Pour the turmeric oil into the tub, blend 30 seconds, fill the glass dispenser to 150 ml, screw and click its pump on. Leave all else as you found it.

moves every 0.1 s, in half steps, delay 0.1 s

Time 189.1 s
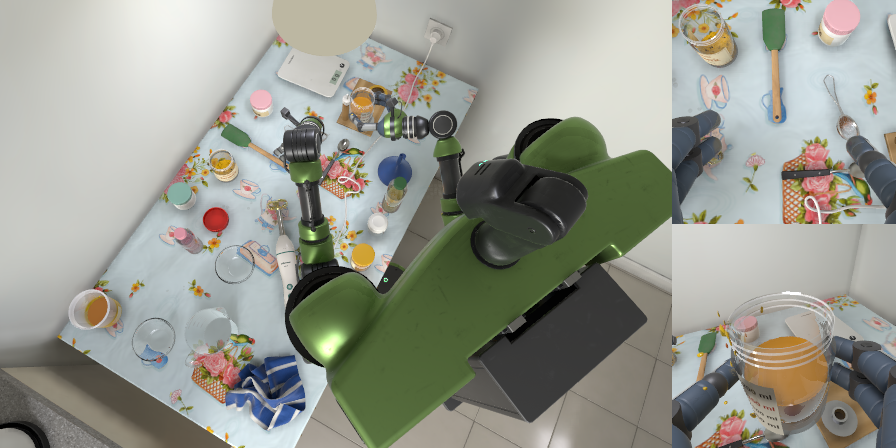C573 R544758426440535572577500564065t500460645i512542646m488541647e603770317 L493763406467588533571500570100t500559645i512442647m488442647e503764305

B521464433
B519469440
B516474449
B513479460
B510486472
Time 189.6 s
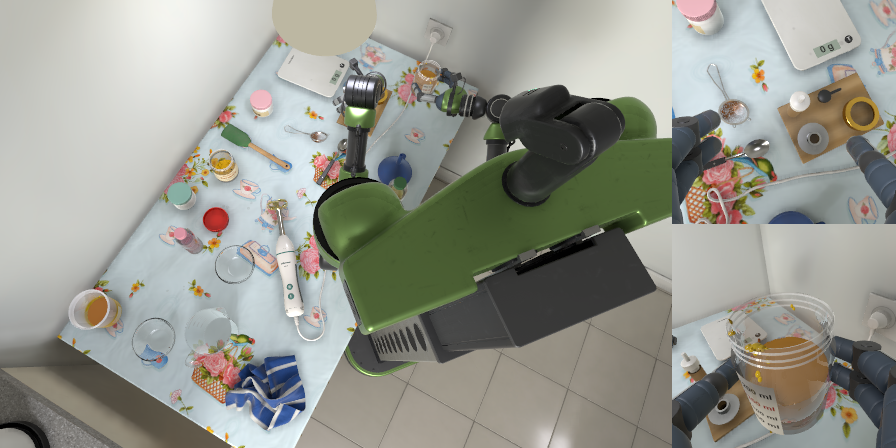C573 R583758442456534583588501547065t500460645i512542646m488541647e620770323 L529763433474588539584501555100t500559645i512442647m488442647e520764333

B505493485
hold
hold
R498496494
hold
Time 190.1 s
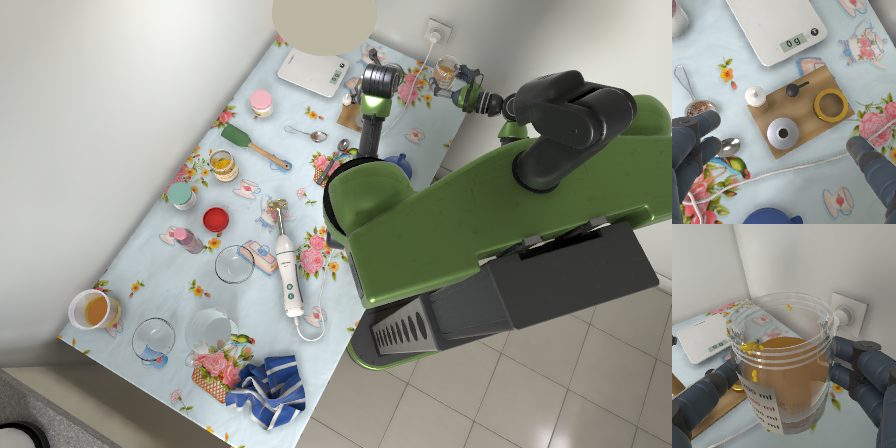C573 R589758443459534584590500544065t500460645i512542646m488541647e622770324 L535763437476588540586500552100t500559645i512442647m488442647e522764336

hold
hold
hold
hold
hold
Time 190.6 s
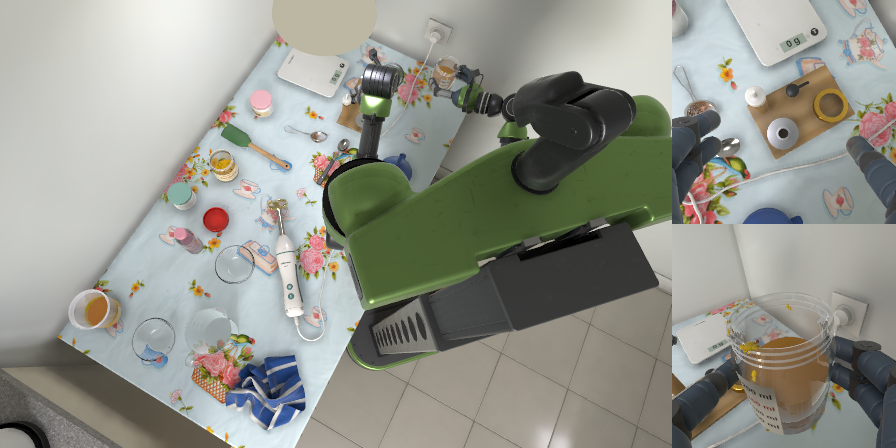C573 R590758444459534584590500543065t500460645i512542646m488541647e622770324 L535763437476588540586500552100t500559645i512442647m488442647e522764337

hold
hold
R500506498 L500504498498500498500t500495500i500503499m500503499
R500516496 L502510500494500494500t500487500i500511499m500511499
R502532496 L502522500485500491500t500487500i500511500m500512500
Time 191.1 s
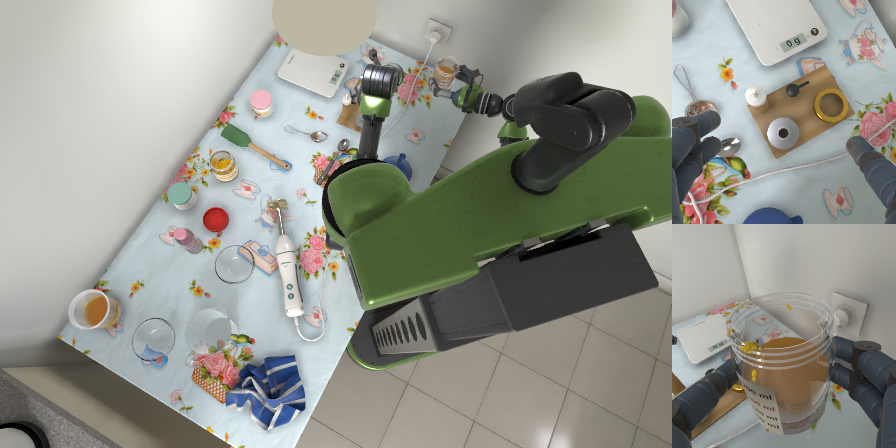C573 R590759444459534584590500544065t500460645i512542646m488541647e622770323 L535763437476589539586500552095t500557645i512444647m488444646e522764337

R502548496 L504532502479500487500t500487500i500512500m500513500
R502570496 L506546504471500484500t500488500i500513500m500513500
R502586496 L508554505467498480500t500488500i500512500m500512500
R504598496 L508558505464498478500t500488500i500512500m500512500
R504604496 L508560505466498478500t500488500i500512500m500512500
